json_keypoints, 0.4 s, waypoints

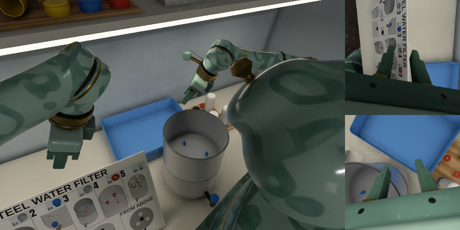R 481 -256 312, 40 22 -89, 49 -87 0, 44. L 415 192 432, 26 33 -91, 88 -46 9, 28. Base. Camera 91 195 784, 51 -51 -69, -68 -73 3
{"right": {"points": [433.2, -282.6, 418.7, 465.2, -228.5, 311.6, 496.3, -284.3, 311.8]}, "left": {"points": [384.1, 152.1, 540.6, 436.6, 180.7, 433.8, 394.2, 202.7, 429.6]}, "base": [0.0, 0.0, 0.000]}

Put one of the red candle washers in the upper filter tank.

{"right": {"points": [511.4, -411.9, 364.1, 531.9, -361.6, 252.5, 565.4, -415.9, 252.4]}, "left": {"points": [384.2, 152.1, 540.4, 436.7, 180.9, 433.6, 394.3, 202.8, 429.5]}}
